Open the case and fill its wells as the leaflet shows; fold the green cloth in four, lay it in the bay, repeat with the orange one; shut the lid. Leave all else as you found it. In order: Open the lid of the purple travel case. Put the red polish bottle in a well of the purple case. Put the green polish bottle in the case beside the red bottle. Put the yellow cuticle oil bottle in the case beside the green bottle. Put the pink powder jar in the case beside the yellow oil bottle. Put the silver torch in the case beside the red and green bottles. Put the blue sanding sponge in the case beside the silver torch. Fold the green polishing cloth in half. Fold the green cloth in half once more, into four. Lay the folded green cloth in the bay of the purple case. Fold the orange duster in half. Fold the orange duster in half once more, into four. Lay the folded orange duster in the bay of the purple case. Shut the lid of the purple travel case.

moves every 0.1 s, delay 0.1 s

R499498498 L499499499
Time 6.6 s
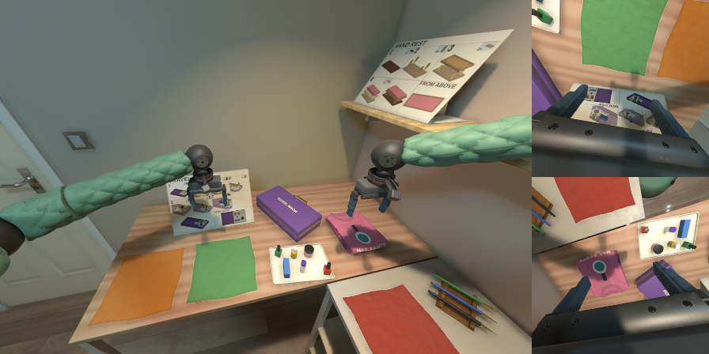C533 R585611361500600500401500485110e671502284 L443624384500600500401500485110e340583312

B501504505
B502514517
B503527532
B504539546
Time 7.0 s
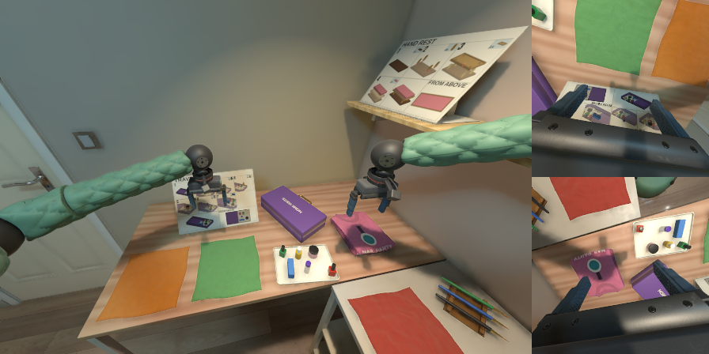C533 R583612361499600500401499485110e670502282 L441623385499600500401499486110e340583314

B505548557
B505556567
B505560571
R503499498 B505559571
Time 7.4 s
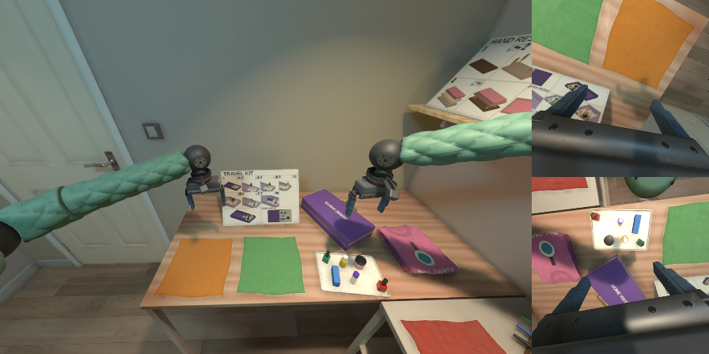C533 R584611360500600500401500485110e675501280 L441624384500600500401500485110e345583314

B505554566
B504545555
R505500498 B504536544
B503523529
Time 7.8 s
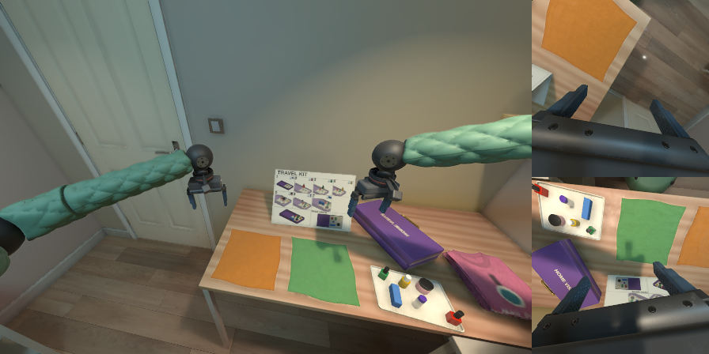C533 R586611361500600500401500486110e677503281 L444624384500600500401500485110e346583314

hold
hold
hold
hold
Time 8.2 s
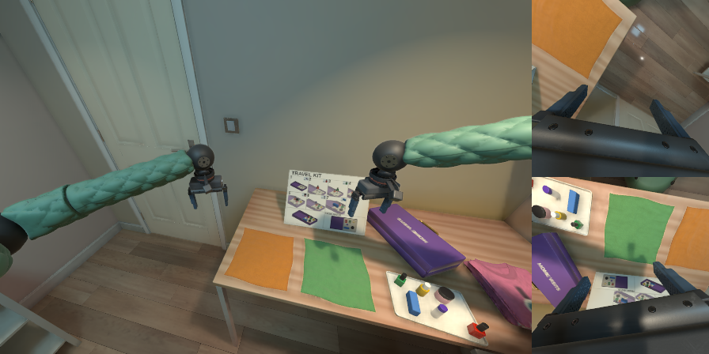C533 R586611361500600500401500485110e674503284 L445624384500600500401500486110e343583312

hold
hold
hold
hold
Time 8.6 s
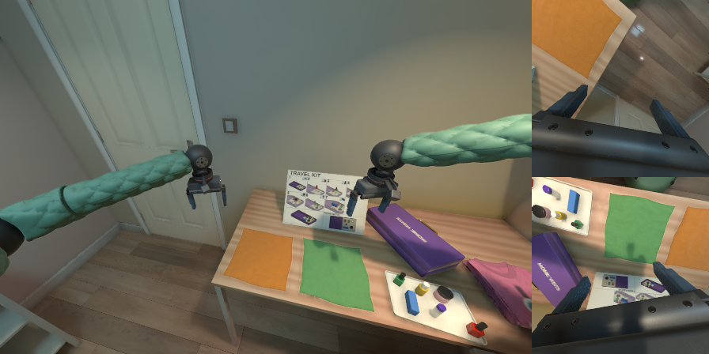C533 R585611361500600500401500485110e671502285 L442624385500600500401500485110e340583311

hold
L500498499
hold
hold
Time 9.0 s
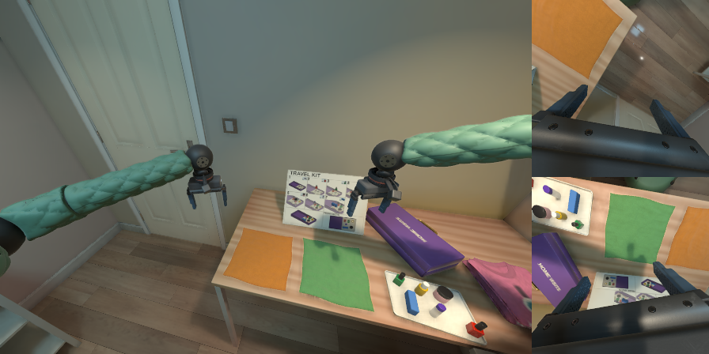C533 R585611361500600500401500485110e671503284 L443624385500600500401500485110e340583312

R500497498
R502497499500501500500
R504497499500502500500 L500499498
R506497499501502500500
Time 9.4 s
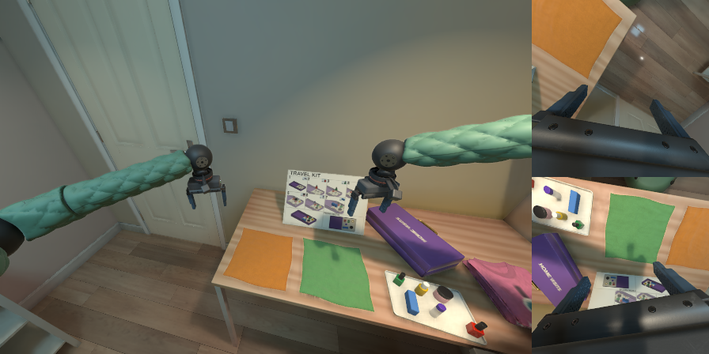C533 R586611361500600500401500486110e672503284 L442624385500600500401500485110e340583311

R506497499501502500500
R507496499501502501500
R507496499500503501500
R508496499500503500500
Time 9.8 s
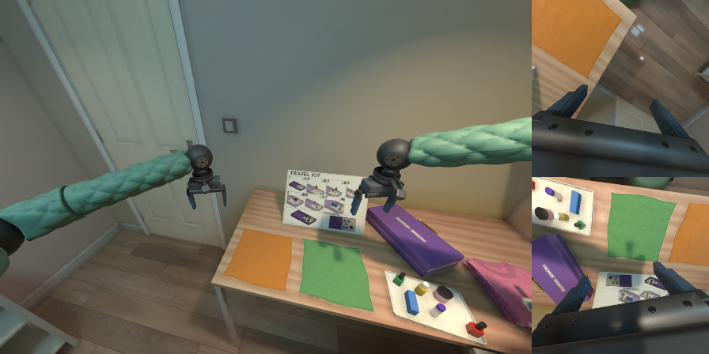C533 R588610361499600501401499489110e674505281 L443624384500600500401500485110e340583311

R509496499501503500500
R509496499501503501500
R510496498501504501500
R511497499500504501500
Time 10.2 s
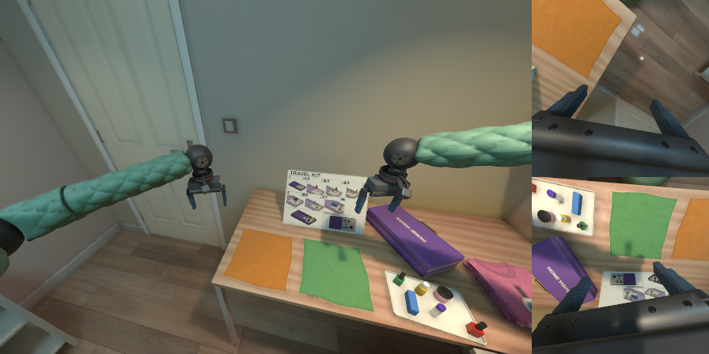C533 R592609362497600501400498494110e676508277 L442624384500600500401500485110e340583311

R511497498500504501500
R510497498501504501500
R510497498501504501500
R511498498500504502500e506512495
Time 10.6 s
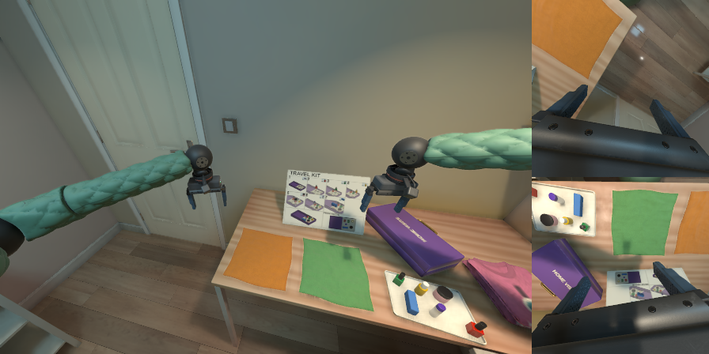C533 R596609362496600502400496500110e679512272 L442624385500600500401500485110e340583311

R511498498500504502500e506515496
R510499498500504502500e507515495
R509499498500504502500e506517497
R508499498500504502500e507518496
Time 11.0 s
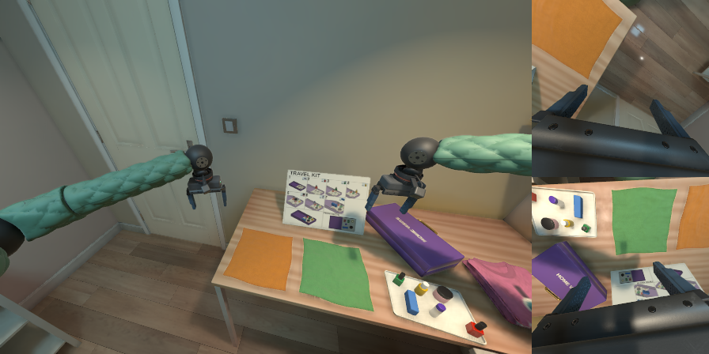C533 R601609362492600503400492506110e683517266 L442624385500600500401500485110e340583312

R508500498500504502500e507521497
R507501498500504502500e507524498
R505502499500504503500e507527499
R504502499500503503500e506529501
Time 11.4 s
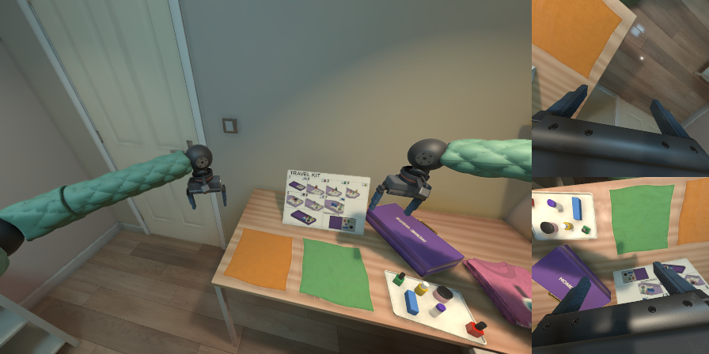C533 R605610362489599503401489512110e686524262 L442624385500600500401500485110e340583312

R503502499500503503500e506533502
R501503500500503503500e507537502
R500503501499502503500e507539504
R498504501499502503500e506541506
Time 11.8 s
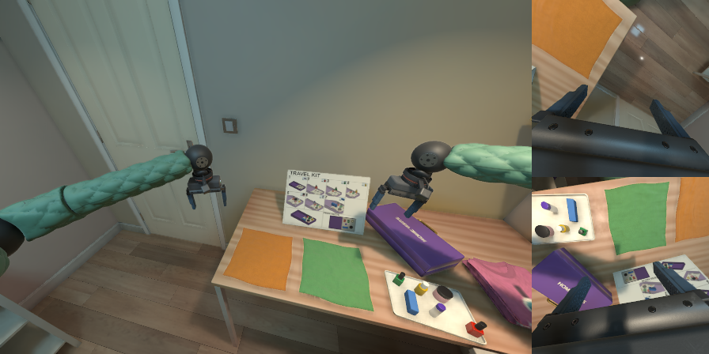C533 R606611362485599503403484516110e688532260 L442624385500600500401500485110e340583312

R496504502499502503500e505540507
R493504502499501504500e503542510
R492503503499501504500e503544510
R491503504500501503500e501543513
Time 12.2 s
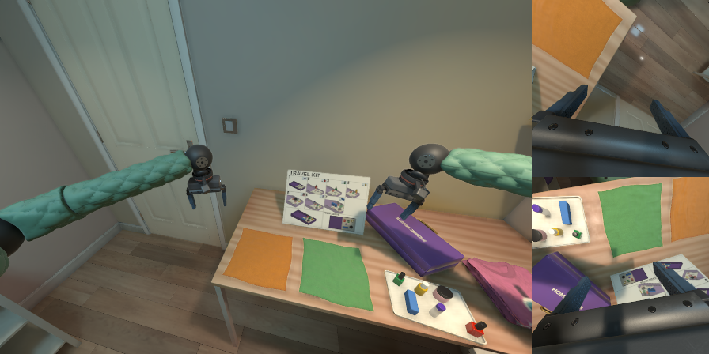C533 R604614364479598502404479519110e690543261 L442624385500600500401500485110e340584312

R489504504499500503500
R487503505499499503500
R486502506499499503500
R484501506499499502500e495534520 Le504502504
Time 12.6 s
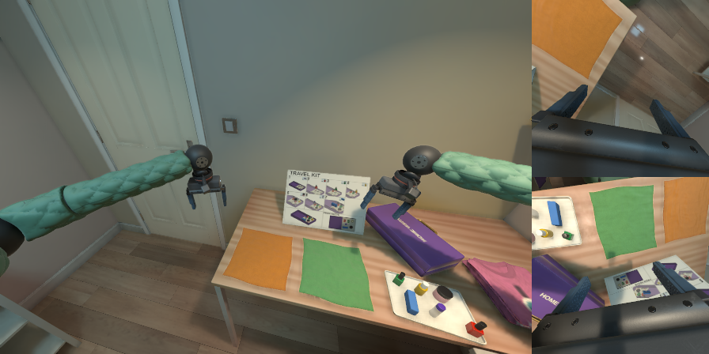C533 R600616366475597501405475520110e690555264 L442624385500600500401500485110e340583312

R483500507499499502500e494532523
R480499508500498502500e492530526
R479500508499498502500e492528526
R480498508499498502500e490525527
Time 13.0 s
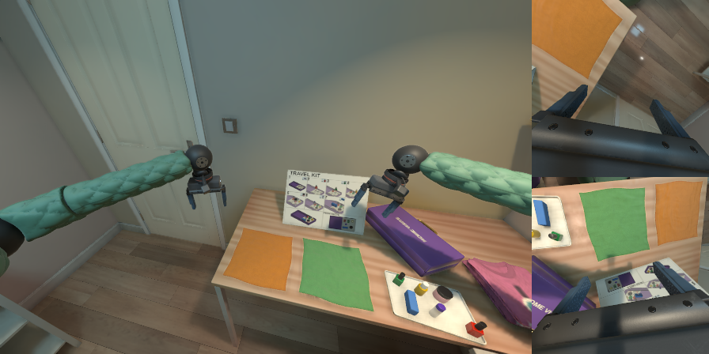C533 R592617370471596499406472518110e688566271 L442624385500600500401500485110e340584311

R479497509500497501500e489521529
R478496508500497500500e488517530
R477495508500497500500e487516531
R477494508500497500500e487514530
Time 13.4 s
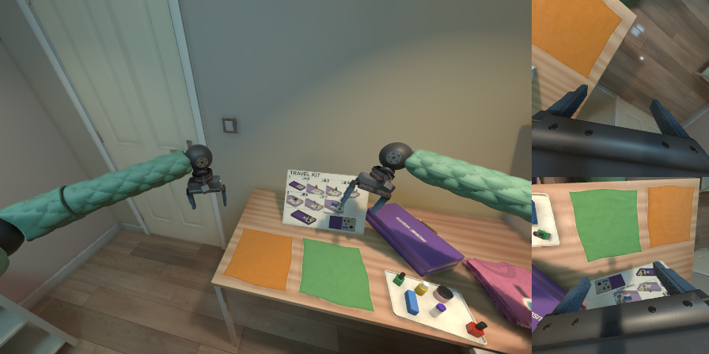C533 R583616374470595496405471514110e685572281 L442624384500600500401500485110e340584311

R477493508500496500500e486512531
R476492508500496500500e485512531
R477491508500496499500e484507532
R477491507500496499500e484504531
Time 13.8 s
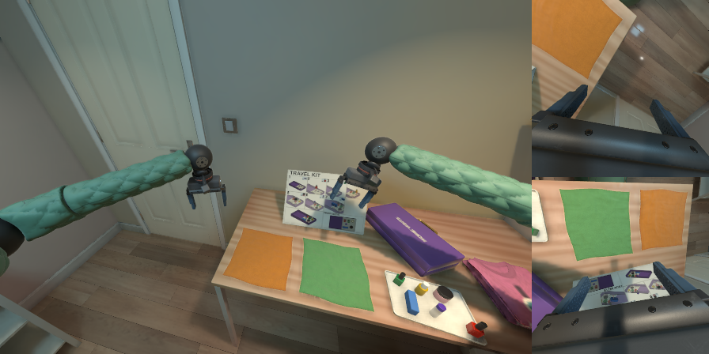C533 R575614378470595495405471510110e680576292 L442624384500600500401500485110e340583311

R477490507500496498500e484503531
R477489506500497498500e483501531
R478488506501497498500e483500529
R479488506501496497500e483497529
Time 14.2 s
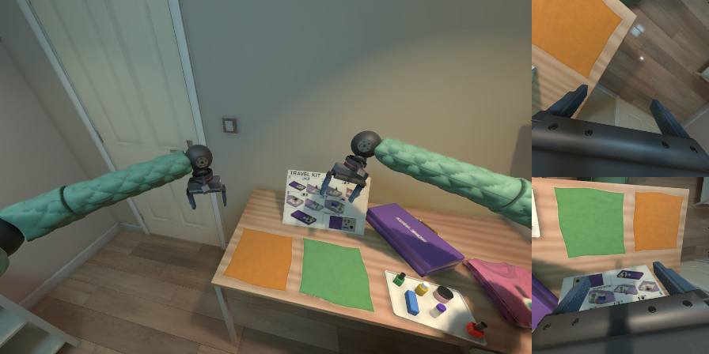C533 R565610382473596493404474504110e675576303 L442624384500600500401500485110e340583311

R480488505501496497500e483495528
R480488505501496497500e482494528
R481488505501497497500e483493526
R482487504502497496500e483491525
